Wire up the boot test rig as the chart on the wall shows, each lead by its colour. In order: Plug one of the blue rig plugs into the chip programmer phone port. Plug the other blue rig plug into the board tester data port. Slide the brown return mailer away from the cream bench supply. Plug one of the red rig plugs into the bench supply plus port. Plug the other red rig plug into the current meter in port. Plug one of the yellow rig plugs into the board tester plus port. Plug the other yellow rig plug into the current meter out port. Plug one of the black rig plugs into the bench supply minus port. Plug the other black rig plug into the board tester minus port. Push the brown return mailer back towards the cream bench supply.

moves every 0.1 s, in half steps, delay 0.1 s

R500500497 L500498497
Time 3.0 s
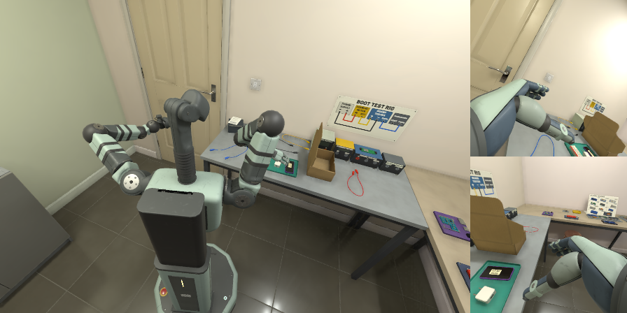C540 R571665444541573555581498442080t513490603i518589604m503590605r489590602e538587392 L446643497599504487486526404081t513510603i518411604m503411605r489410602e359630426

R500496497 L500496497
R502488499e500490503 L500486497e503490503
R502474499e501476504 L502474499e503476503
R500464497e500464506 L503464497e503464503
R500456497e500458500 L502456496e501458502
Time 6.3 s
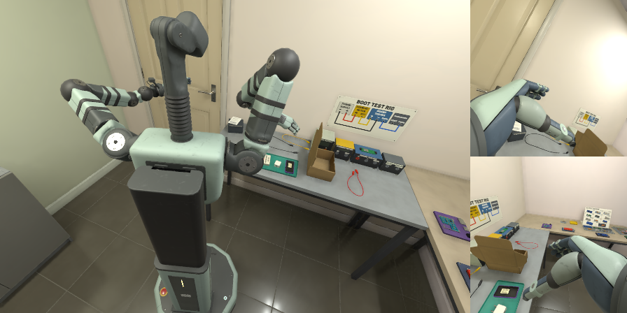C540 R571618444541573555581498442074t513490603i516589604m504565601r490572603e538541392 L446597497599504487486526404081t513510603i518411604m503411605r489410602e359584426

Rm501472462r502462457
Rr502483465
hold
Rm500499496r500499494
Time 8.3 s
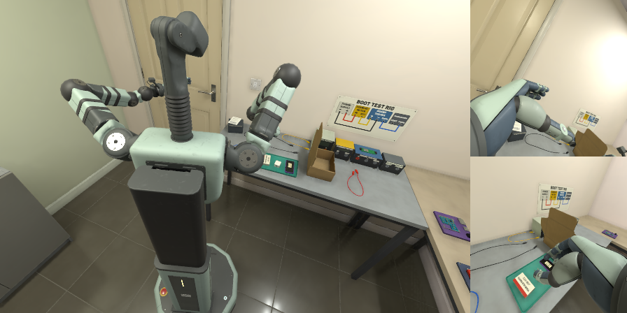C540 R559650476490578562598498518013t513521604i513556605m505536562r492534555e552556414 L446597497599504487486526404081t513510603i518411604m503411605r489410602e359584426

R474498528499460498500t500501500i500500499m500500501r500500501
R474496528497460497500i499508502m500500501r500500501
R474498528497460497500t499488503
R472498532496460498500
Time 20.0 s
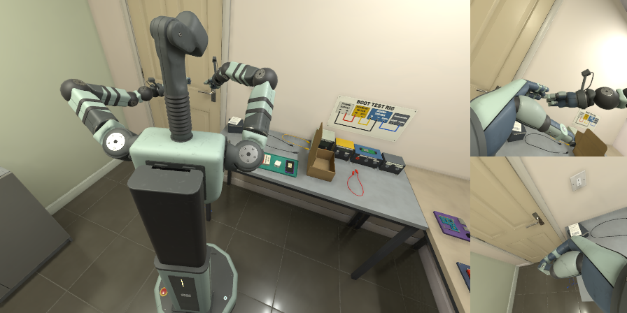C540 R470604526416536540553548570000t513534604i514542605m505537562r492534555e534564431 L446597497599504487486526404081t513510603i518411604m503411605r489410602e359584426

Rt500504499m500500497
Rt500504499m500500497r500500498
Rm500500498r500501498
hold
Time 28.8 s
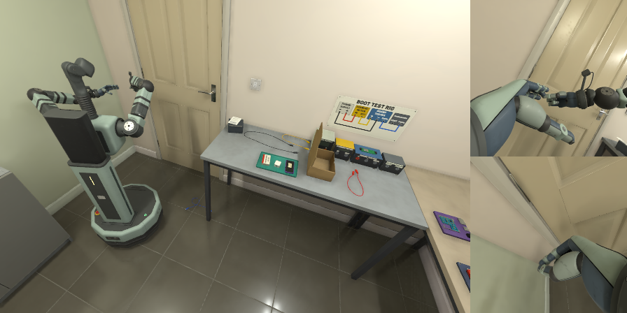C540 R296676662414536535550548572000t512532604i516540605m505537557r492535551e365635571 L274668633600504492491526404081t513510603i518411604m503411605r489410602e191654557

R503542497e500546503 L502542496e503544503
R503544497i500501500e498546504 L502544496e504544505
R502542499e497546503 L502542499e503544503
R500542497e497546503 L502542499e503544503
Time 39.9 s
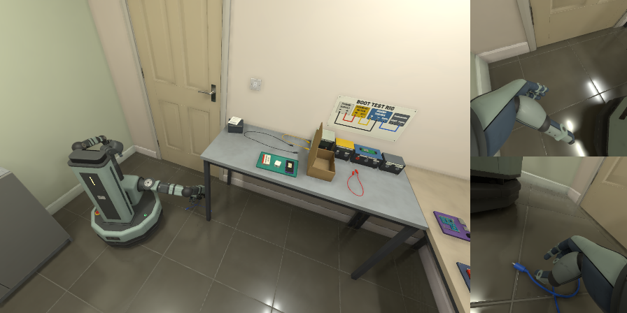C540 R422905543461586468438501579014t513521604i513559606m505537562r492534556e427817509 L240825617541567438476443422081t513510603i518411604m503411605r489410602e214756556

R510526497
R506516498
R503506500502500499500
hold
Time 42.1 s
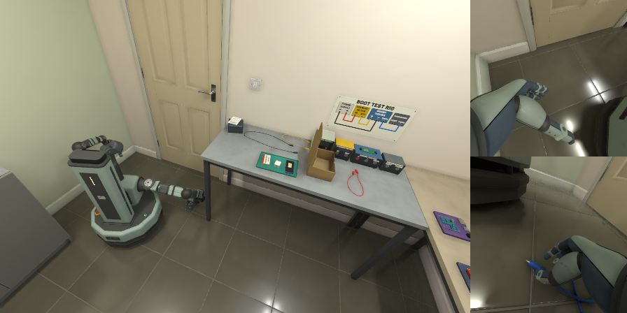C540 R413914538462587467438502578014t513521604i513559606m505537562r492534556e425820502 L240824617541567438476443422081t513510603i518411604m503411605r489410602e214756556

hold
hold
hold
R500500500
R498504501
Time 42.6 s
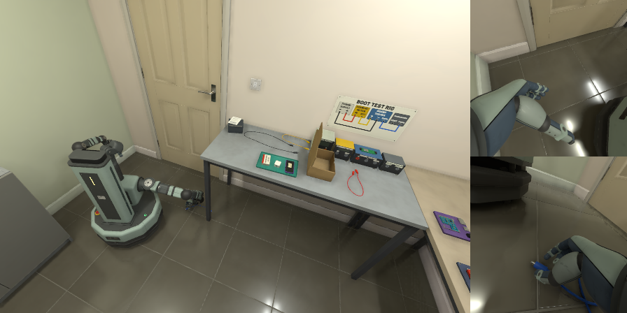C540 R412915537462587467438502578014t513521604i513559606m505537562r492534556e425820502 L240825617541567438476443422081t513510603i518411604m503411605r489410602e214756556

R498508501
R500508503
R500508500
R500508500
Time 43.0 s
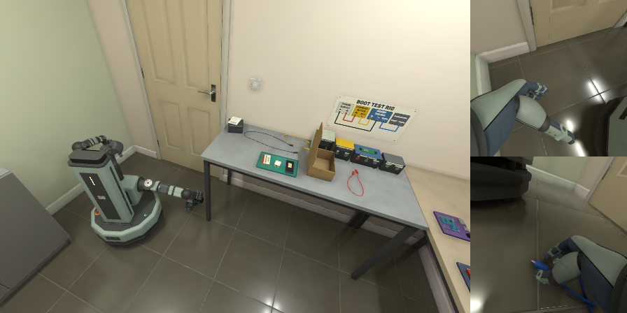C540 R412917538462586467438502578014t513521604i513559606m505537562r492534556e426820503 L240825617541567438476443422081t513510603i518411604m503411605r489410602e214756556

R502508499
R502508499
R500498500i499500500
hold
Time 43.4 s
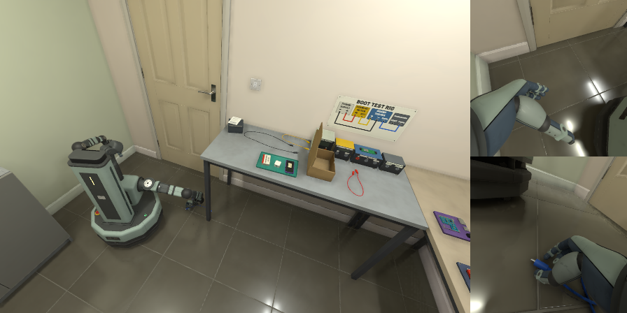C540 R412917538462586468438502578014t513520604i514558605m505537562r492534556e426820504 L240825617541567438476443422081t513510603i518411604m503411605r489410602e214756556

R499498498i498500500
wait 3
Rt500503500i500497500
Rt500505500i500495500
hold
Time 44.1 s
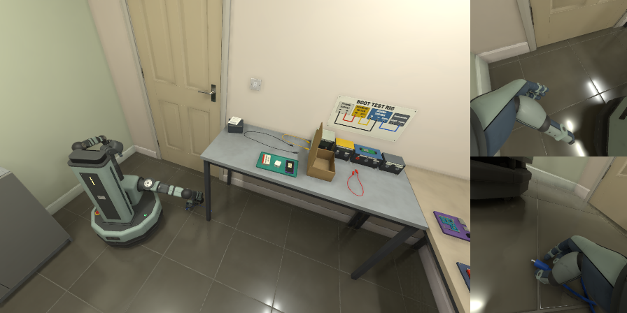C540 R412917538462587468438502578012t513523604i512558606m505537562r492534556e426820504 L240825617541567438476443422081t513510603i518411604m503411605r489410602e214756556

R502500499t500504500i501494500
Rt500504500i501493500
Rt500504500i501493499
Rt500504500i501492499
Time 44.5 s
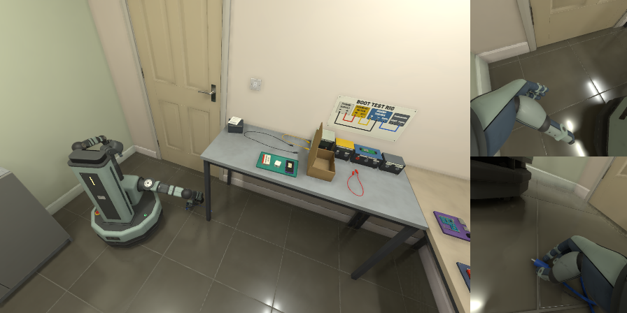C540 R412917538462587468438502578004t513527604i513552606m505537562r492534556e426820504 L240825617541567438476443422081t513510603i518411604m503411605r489410602e214756556

Rt500504500i501493499
Rt500502499i500496499
Rt501507497i501492497m500500498r500500498
Rt501511496i502488495m500500497
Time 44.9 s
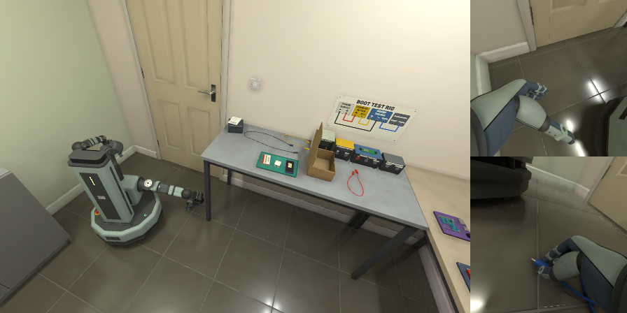C540 R412917538462587467438502578002t513528604i513549606m505537562r492534555e426820504 L240825617541567438476443422081t513510603i518411604m503411605r489410602e214756556

R500500500t501508497i501492497r500500497
R500500500t500505499i500496499m500500497
Rr500500498
R500502500t500506499m500500497r500500498
Rt501508498i501494498r500500498
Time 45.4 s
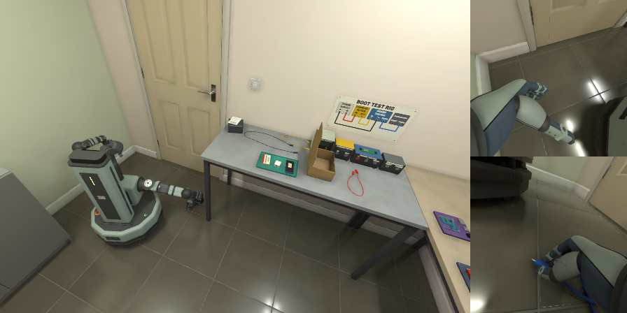C540 R412917538462586467438502578002t513528604i513549605m505537558r492534552e426820504 L240825617541567438476443422081t513510603i518411604m503411605r489410602e214756556

Rt501509497i501493497m500500497r500500498
Rt500510497i501492497r500500498
R499500498t500511496i501491497m500500498
Rt500512496i501490496m500500498r500501498
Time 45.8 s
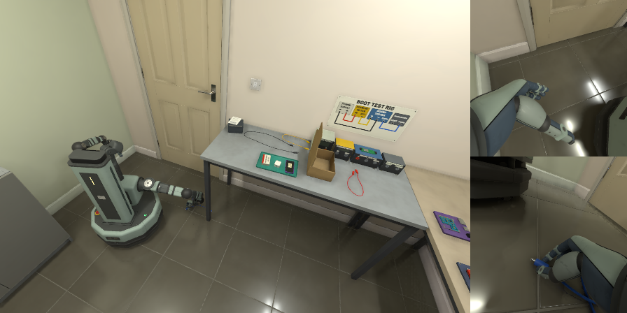C540 R412918538462586467438502578002t513528604i513548605m505537555r492534550e426820504 L240825617541567438476443422081t513510603i518411604m503411605r489410602e214756556

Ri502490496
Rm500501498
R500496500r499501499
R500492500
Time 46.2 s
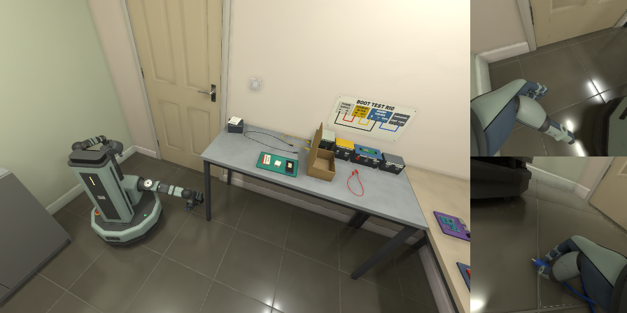C540 R412918538462587467438502578002t513528604i514549605m505538553r492535548e426820504 L240825617541567438476443422081t513510603i518411604m503411605r489410602e214756556

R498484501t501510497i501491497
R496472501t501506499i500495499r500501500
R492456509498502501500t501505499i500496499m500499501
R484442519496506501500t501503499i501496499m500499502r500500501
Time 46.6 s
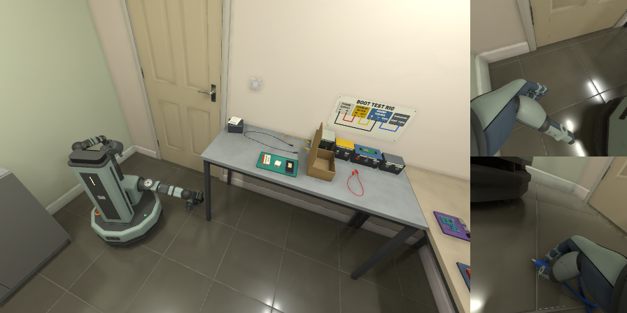C540 R412913538462587467438502578000t513532603i514545604m505538552r491536547e425819500 L240824617541567438476443422081t513510603i518411604m503411605r489410602e214756556

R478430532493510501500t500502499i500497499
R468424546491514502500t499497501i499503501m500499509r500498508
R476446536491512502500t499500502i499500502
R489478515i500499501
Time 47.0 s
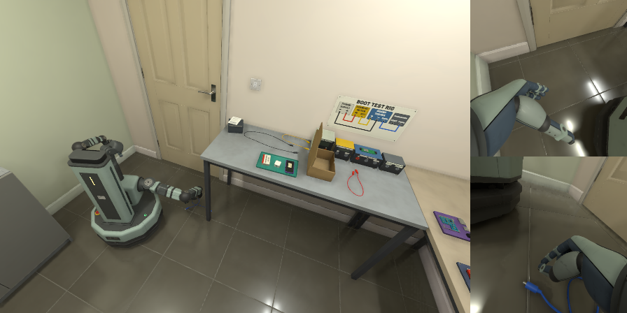C540 R406899546459585466444506583000t513532603i514545605m506536558r491534552e424819495 L240824617541567438476443422081t513510603i518411604m503411605r489410602e214756556

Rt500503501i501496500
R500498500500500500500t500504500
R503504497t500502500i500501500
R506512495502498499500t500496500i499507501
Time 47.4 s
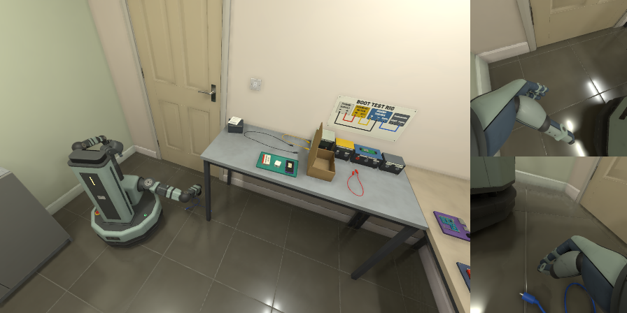C540 R406898546458584465445507583000t512533605i514543606m505536562r491534555e424819495 L240825617541567438476443422081t513510603i518411604m503411605r489410602e214756556

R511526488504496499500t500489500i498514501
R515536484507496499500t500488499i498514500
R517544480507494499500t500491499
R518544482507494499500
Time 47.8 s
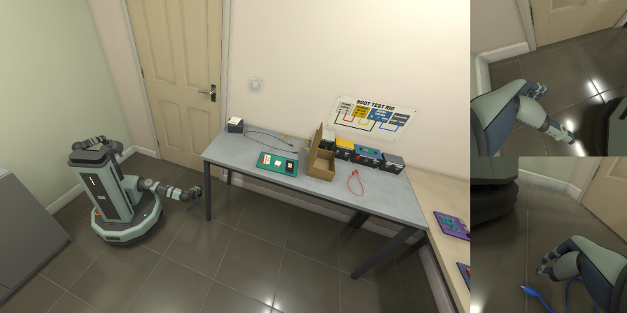C540 R409905543459585467443504582008t512524605i513553607m505536562r491534555e425819497 L240825617541567438476443422081t513510603i518411604m503411605r489410602e214756556

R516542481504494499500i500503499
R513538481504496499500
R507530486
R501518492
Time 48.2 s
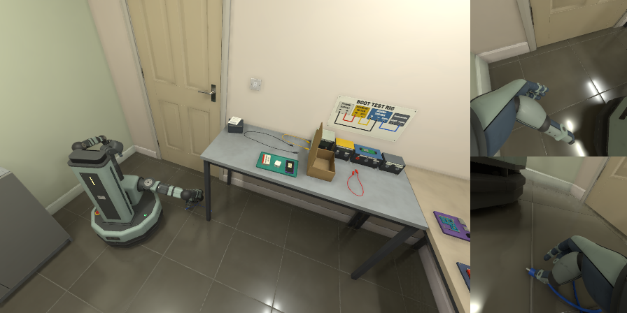C540 R412913540460586468440502580013t512521604i513557605m505536562r491534555e425819502 L240825617541567438476443422081t513510603i518411604m503411605r489410602e214756556

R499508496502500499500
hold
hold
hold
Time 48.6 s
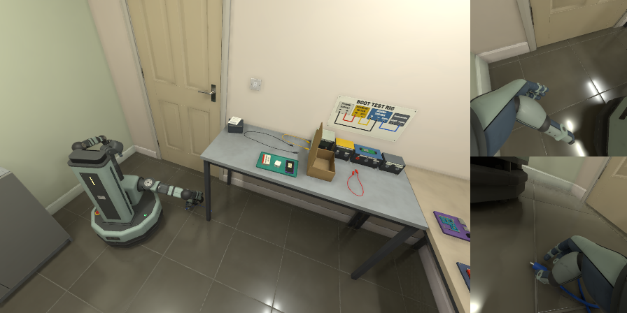C540 R411915539461587469440502580013t512521604i513557605m505536562r491534555e425820502 L240825617541567438476443422081t513510603i518411604m503411605r489410602e214756556

R497500500
R497504500
R500508500
R501508502
R500508500
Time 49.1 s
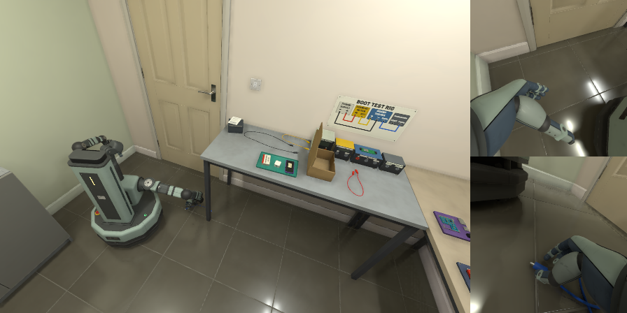C540 R411917539461587469440502580013t512521604i513557605m505536562r491534555e426820503 L240825617541567438476443422081t513510603i518411604m503411605r489410602e214756556

R500508500
R500498500
hold
hold
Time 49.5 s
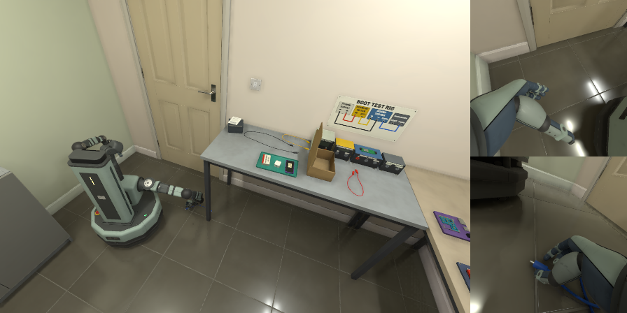C540 R411917539461587469440502580013t513521604i513557605m505536562r491534555e426820503 L240825617541567438476443422081t513510603i518411604m503411605r489410602e214756556

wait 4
Rt500504500i500496500
Rt500505500i500495500
Ri500495500
Rt500504500i500494500
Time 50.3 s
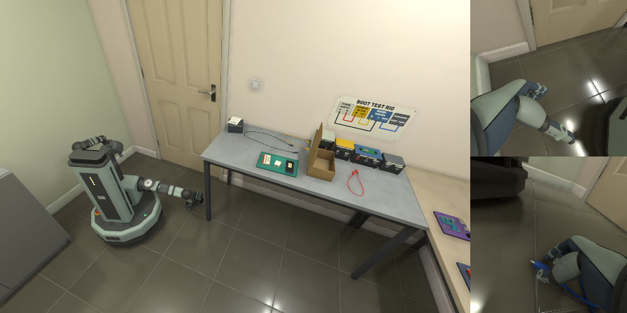C540 R411917539461587469440502580008t513524604i513554605m505536562r491534555e426820503 L240825617541567438476443422081t513510603i518411604m503411605r489410602e214756556

Rt500504500i501495500
Rt500504500i501494500
Rt500499500i501494500
Rt500503499i500496498
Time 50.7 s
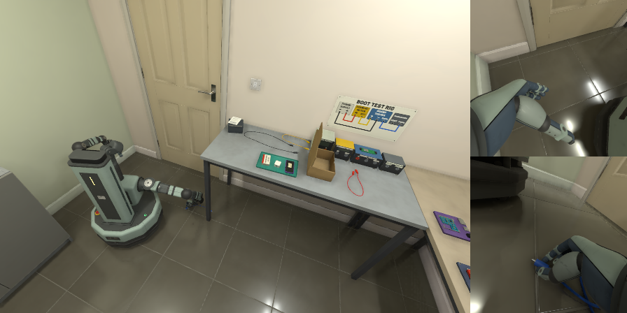C540 R411917539461587469440502580003t513527605i513549606m505536562r491534555e426820503 L240825617541567438476443422081t513510603i518411604m503411605r489410602e214756556

R499500498t501508497i501492496m500500498r500500498
R499502498t501510497i501494497m500500497
R500500500i501493498r500500497
Rm500500497
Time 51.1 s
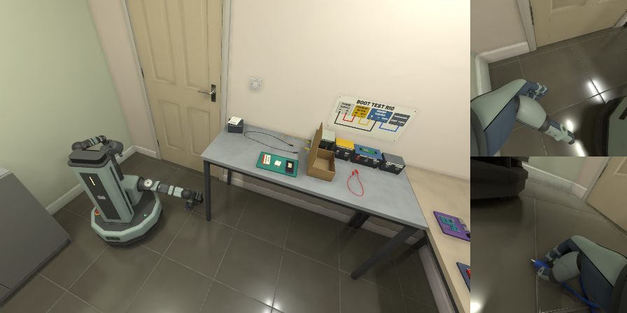C540 R411918539461587469440502580003t513527604i513547605m506537560r491534554e426820503 L240825617541567438476443422081t513510603i518411604m503411605r489410602e214756556

R500500500m500500497r500500498
Rr500500498
hold
Rm500500497r500500498
hold
Rr500501498
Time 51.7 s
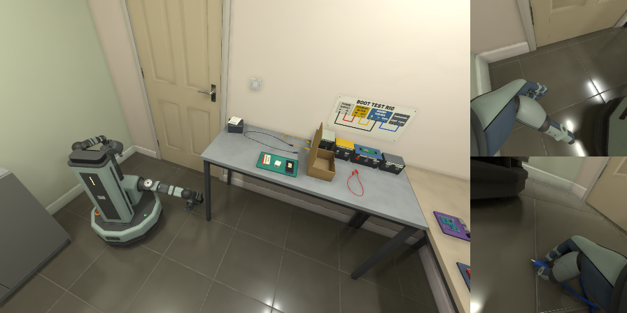C540 R411918539461587469440502580002t513527604i513547605m506537556r491534550e426820503 L240825617541567438476443422081t513510603i518411604m503411605r489410602e214756556

hold
Rm500501499r500501498
R500498500
R498496501
R498490501
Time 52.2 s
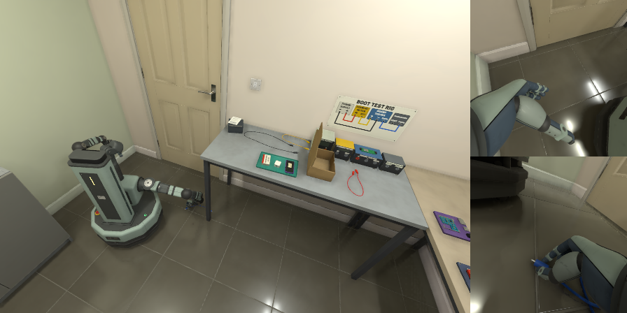C540 R411917539461587469440502580003t513527604i513547606m506538554r491535548e426820503 L240825617541567438476443422081t513510603i518411604m503411605r489410602e214756556

R497478503
R495466504
R494458505
R494456505
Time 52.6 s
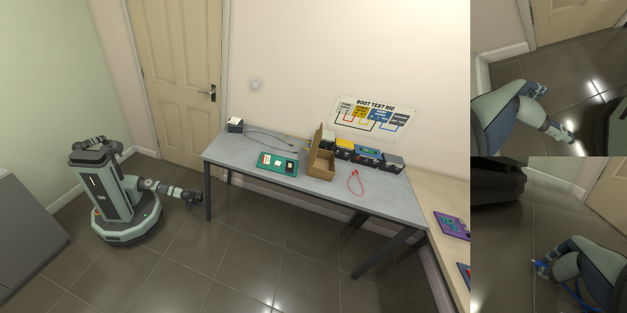C540 R410911540461587469440502580003t513527604i513547606m506538554r491535548e425819499 L240824617541567438476443422081t513510603i518411604m503411605r489410602e214756556

R494462505
R497472503
R498482501
hold
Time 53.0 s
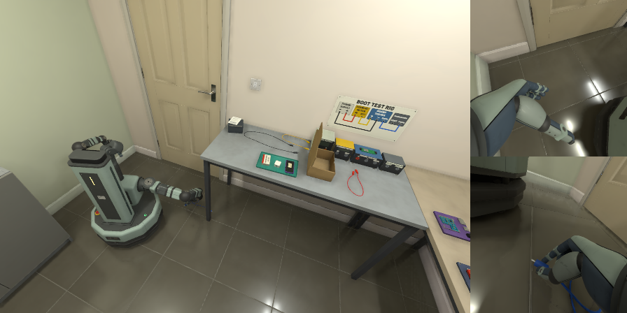C540 R410905541461587469440502580003t513527604i513547606m506538554r491535548e424818496 L240824617541567438476443422081t513510603i518411604m503411605r489410602e214756556

hold
hold
hold
R495492507498500501500
R490484513497504500500
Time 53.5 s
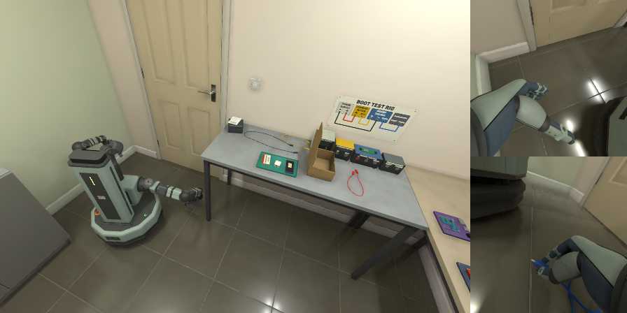C540 R409905541461586469440502580003t513527604i513547606m506538554r491535548e424818496 L240825617541567438476443422081t513510603i518411604m503411605r489410602e214756556

R481470527494508500500
R474456538491512502500
R463438552488516505500
R456428562485520505500
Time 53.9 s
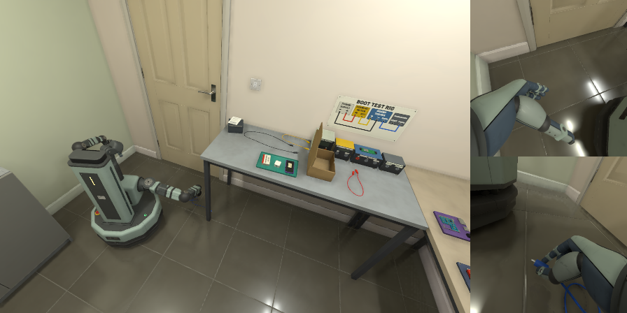C540 R404896549457584467447506584003t513527604i513547606m506538554r491535548e424818494 L240825617541567438476443422081t513510603i518411604m503411605r489410602e214756556

R454420569485520505500
R452420570487522506500
R451418571485522507500
R451418571484524509500
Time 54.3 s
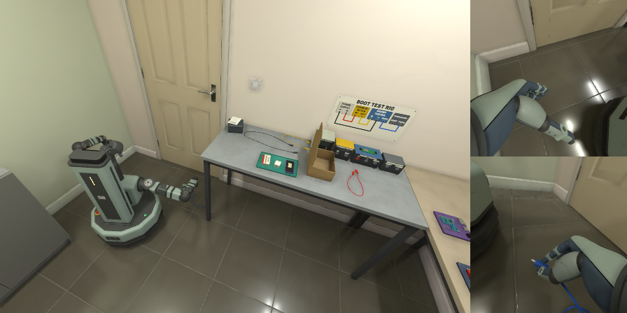C540 R394880563449579465460514591003t513527604i513548606m506538554r491535548e425819497 L240825617541567438476443422081t513510603i518411604m503411605r489410602e214756556

R449420573485524507500
R445424574487524509500
R440428575487524509500
R439432573487524509500
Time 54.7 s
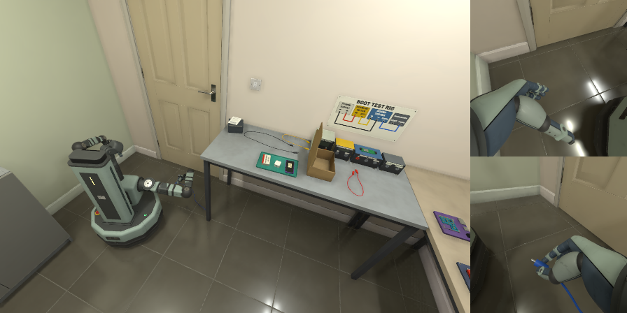C540 R383864579439572467474522594003t513527604i513548606m506538554r491535548e427815507 L240825617541567438476443422081t513510603i518411604m503411605r489410602e214756556

R436436573487524509500
R433438576487524509500
R432440577488524508500
R433442576489524509500
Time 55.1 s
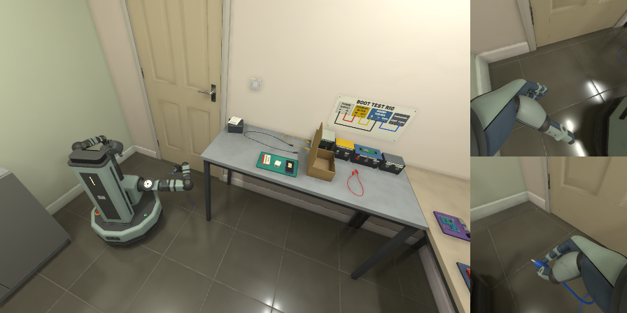C540 R369851595430565471489530595003t513527604i513548606m506538554r491535548e427807521 L240825617541567438476443422081t513510603i518411604m503411605r489410602e214756556

R433442576488524510500
R433442573489524512500
R433440573491524511500
R432440574491526511500
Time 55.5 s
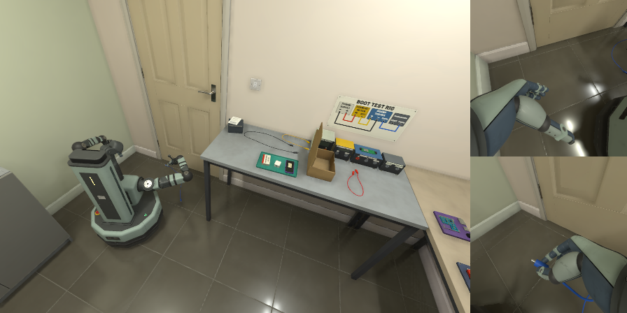C540 R355839611421558479502537593003t513527604i513548606m506538554r491535548e423796536 L240825617541567438476443422081t513510603i518411604m503411605r489410602e214756556

R433440576491526511500
R433442573491526511500
R432440574491526511500
R432440574489526512500
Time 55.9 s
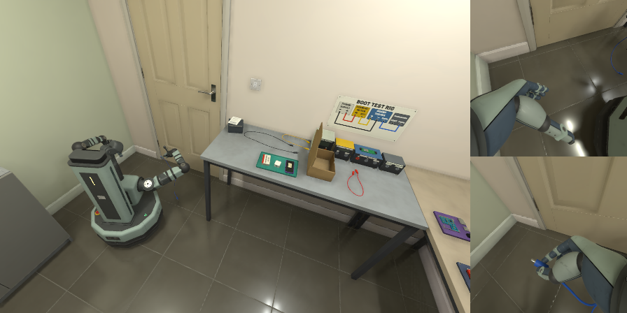C540 R341826628414551490516545588003t513527604i513548606m506538554r491535548e414787551 L240825617541567438476443422081t513510603i518411604m503411605r489410602e214756556

R432442574492526512500
R432442574492526512500
R432442571493524514500
R438446566493524511500
